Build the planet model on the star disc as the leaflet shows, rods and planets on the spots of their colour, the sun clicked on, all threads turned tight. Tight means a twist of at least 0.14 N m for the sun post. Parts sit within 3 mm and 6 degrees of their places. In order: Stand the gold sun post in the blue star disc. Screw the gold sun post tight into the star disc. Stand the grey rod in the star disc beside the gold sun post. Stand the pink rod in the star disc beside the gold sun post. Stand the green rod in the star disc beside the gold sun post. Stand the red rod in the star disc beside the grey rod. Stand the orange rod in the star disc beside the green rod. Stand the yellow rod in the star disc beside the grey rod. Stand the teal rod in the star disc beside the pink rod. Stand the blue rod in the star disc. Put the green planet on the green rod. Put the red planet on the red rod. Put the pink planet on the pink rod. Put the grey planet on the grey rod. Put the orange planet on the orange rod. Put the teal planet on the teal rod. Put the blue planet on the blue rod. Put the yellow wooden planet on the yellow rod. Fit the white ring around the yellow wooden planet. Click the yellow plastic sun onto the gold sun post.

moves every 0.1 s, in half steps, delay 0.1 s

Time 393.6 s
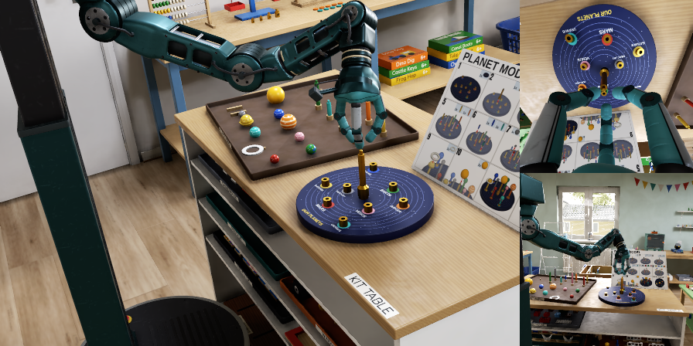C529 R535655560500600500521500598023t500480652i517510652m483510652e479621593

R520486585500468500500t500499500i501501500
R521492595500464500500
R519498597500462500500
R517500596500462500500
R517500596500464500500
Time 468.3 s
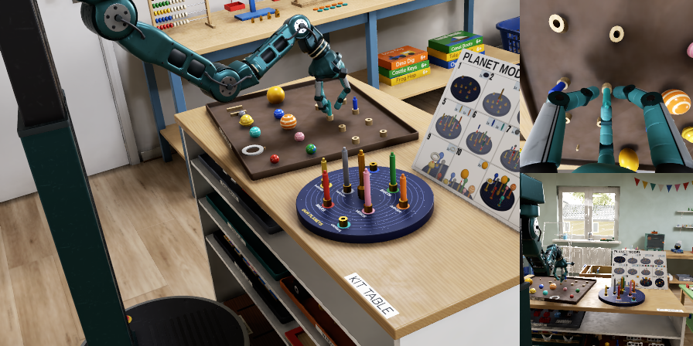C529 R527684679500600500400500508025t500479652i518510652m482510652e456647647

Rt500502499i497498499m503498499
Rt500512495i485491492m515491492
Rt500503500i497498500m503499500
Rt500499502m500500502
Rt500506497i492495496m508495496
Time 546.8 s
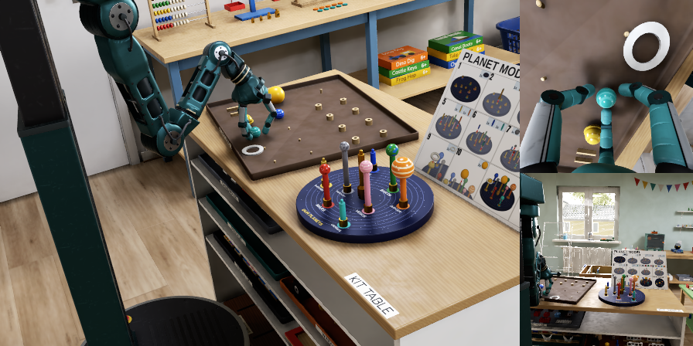C529 R473690663499600500400499494040t500473652i525514652m475514652e416671626

Rt500502499i496497498m504498498
Rt500506497i492495496m507496496
Rt500509497i490494496m509495496
R500494500t500506498i493496497m506497498
R500486500
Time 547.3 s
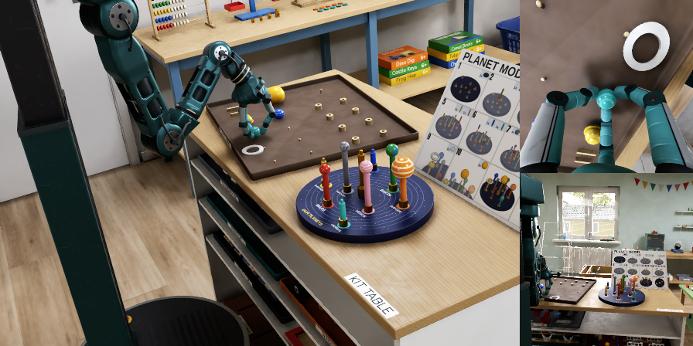C529 R473690663499600500400499494027t500478652i519511651m481511651e416671626

R500478500
R503472497500502500500i494496498
R515460481500506498500
R529452462503510497500
R545454438503516495500
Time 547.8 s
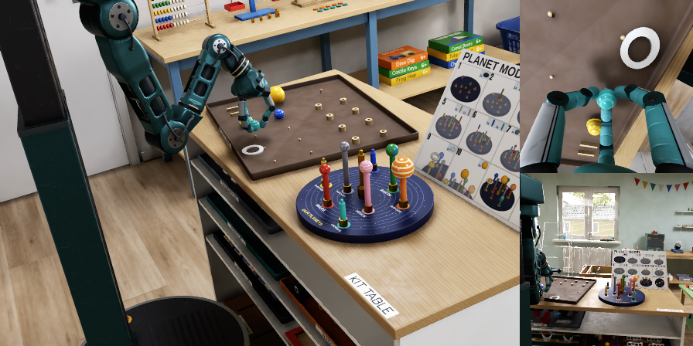C529 R474684661500600500400500496027t500479652i520511652m481511651e419670628

R555460420501520494500
R559466411502522492500
R562470409502522492500t500507498i492495496m508496497
R558472407499522494500t500506498i493496497m507496498
R556474406499522494500t500505498m506497498
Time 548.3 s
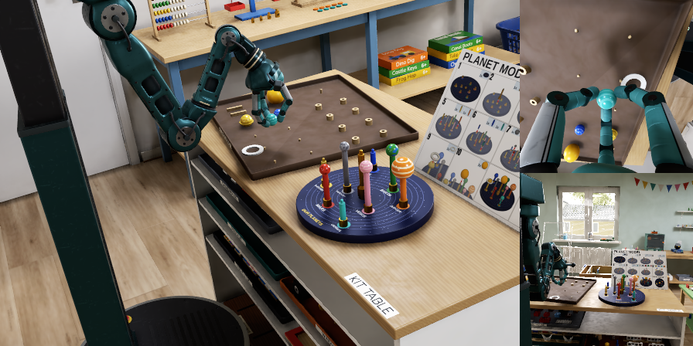C529 R488673641506600503401506514027t500479652i520511652m481511651e429668625

R554476406499522494500t500506498i492496497m507496497
R551476403497524493500t500507497i491495496m508495496
R547476400497524495500t500506498i492496497m507496497
R546476400498522498500t500507497i491495496m508496496
R542476399498522498500t500508497i490495496m509495496
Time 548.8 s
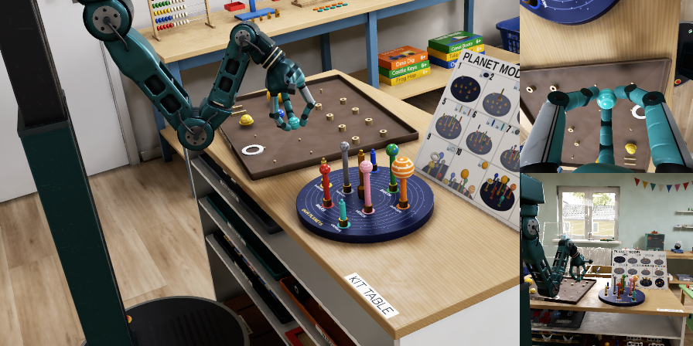C529 R502667615511599501407510534027t500479652i519511652m481511651e441665617

R538478398498522500500
R536478395498522500500
R534476395498522500500
R528476394500522502500
R525476391499524504500
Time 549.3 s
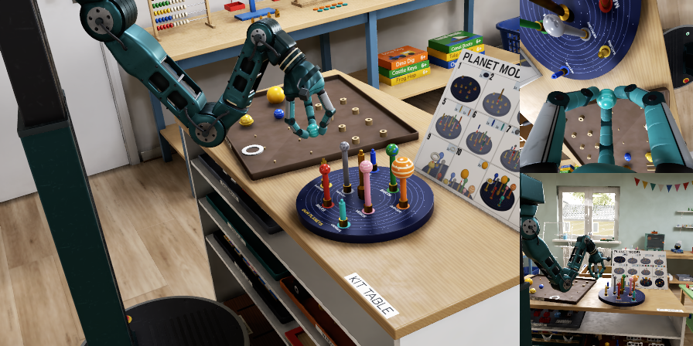C529 R512661588511599498415510552027t500479652i519511652m481511651e452658605

R523478390499524504500t500506497i492496496m507496497
R521480392501522504500t500507497i490495496m508496497
R519482391501522504500t500508497m509495496
R515484389501522504500
R513494388503522505500m509495496
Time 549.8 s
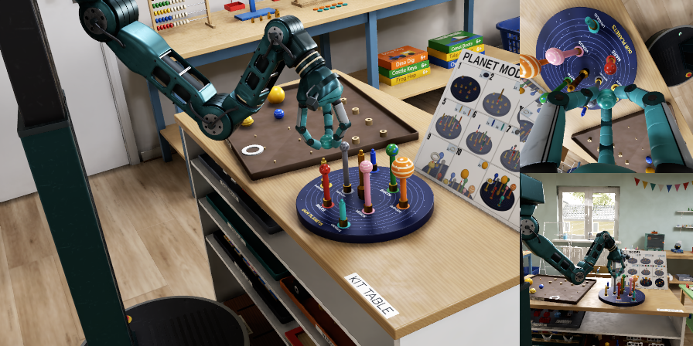C529 R518655559506600498428505569027t500479652i519511652m481511651e461647590

R512504392503522505500
R510524410501520504500
R507540432501516504500
R504542464
R501532486498504500500
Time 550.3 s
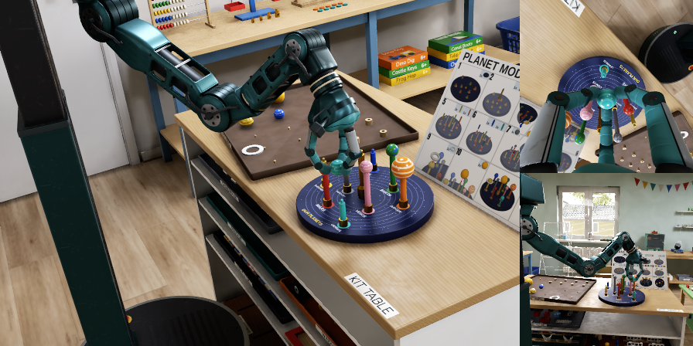C529 R521659533500600501441499581027t500479652i519511652m481511651e463636577

R500518500t500506497i491496496m508497497
Rt500505498i493497497m506498498
Ri493497497m506498498
Ri493497497m506498498
Ri493497497
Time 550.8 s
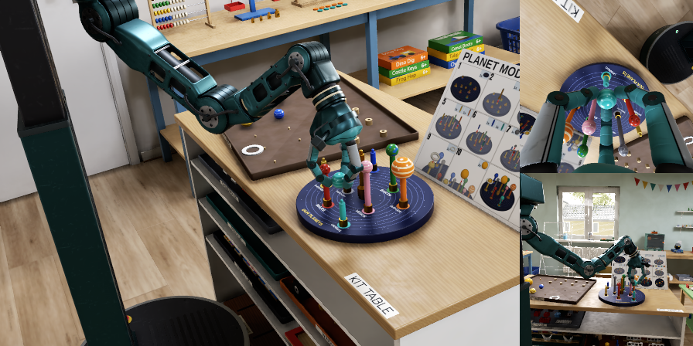C529 R521663531500600500443500582027t500479652i519511652m481511652e462638577

hold
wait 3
R502514500
R502526500
R502532502
R502530502
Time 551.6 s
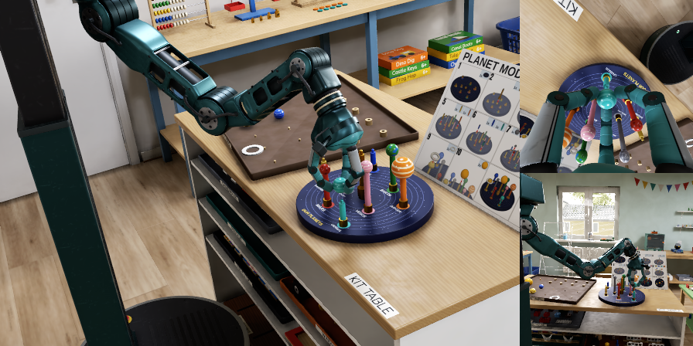C529 R521667531500600500443500582027t500479652i519511652m481511652e462639577

R502524500
R500518500i493497497m506498497
R500512500i493497497m507498497
R500512500i493497497m507498497
Ri493497497m506498498
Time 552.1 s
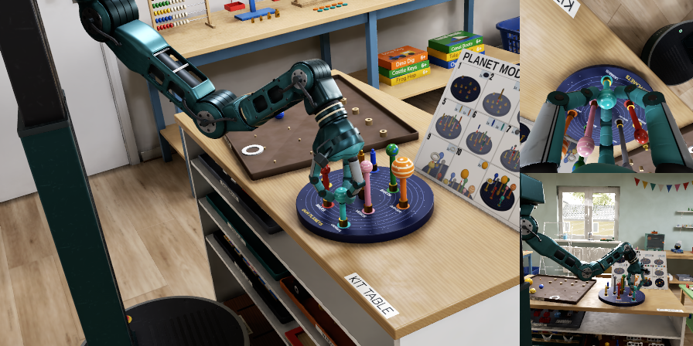C529 R521672531500600500443500582027t500479652i520511652m481511651e460641578

Ri493497497m506498498
Ri492497497m507498498
Ri493497497m506498498
Rt500504498i495498498m505498498
Rt500501499i498499499m502499499
Rt500499500i501500500m499500500
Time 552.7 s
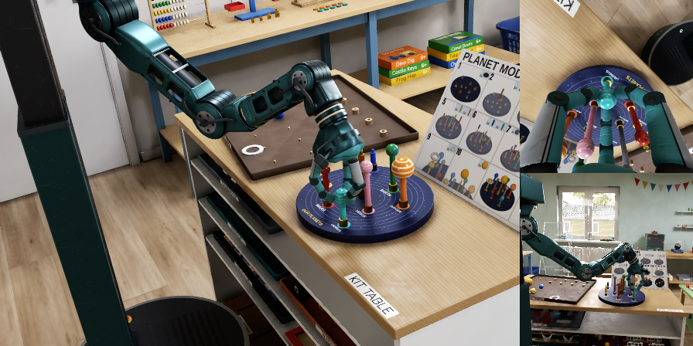C529 R521673531500600500443500582028t500479652i520511652m481511651e460641578

Rt500499500m499501500
Rt500498500i502501500m498501500
Rt500497500i502501500m498501500
Rt500497500i503502500m497502500
Rt500497500
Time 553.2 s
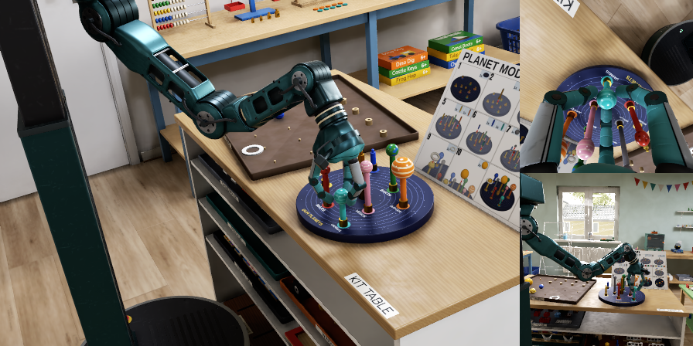C529 R521673531500600500443500582033t500475652i522513652m479512652e460641578

R500498500t500497500
R500488500m498501501
R500472502t500496501i503502501m497502501
R498452508500498500500
R495438521500494498500t500498500
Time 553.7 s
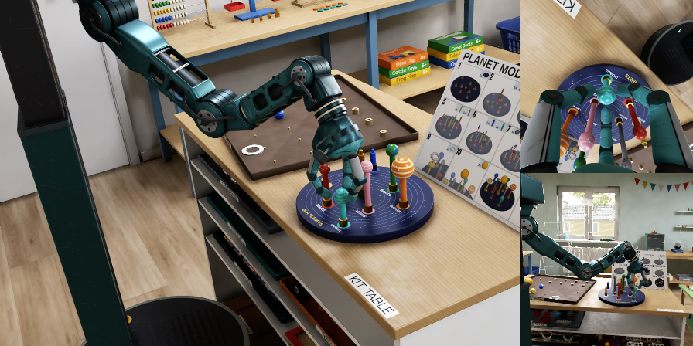C529 R521669532500600500443500582042t500470652i525515652m475514652e461640578

R491442549498488498500
R484456578497484497500
R480474598497482495500
R478486606497480495500
R478498606499478496500
